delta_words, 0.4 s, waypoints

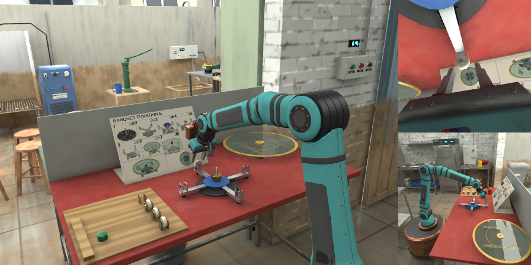R -23 548 1332, -26 87 43, -86 0 -51, 47. Camera 626, -1 30 95, 100 3 0

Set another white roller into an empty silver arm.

R left 32 up 30 near 98 ccw 25
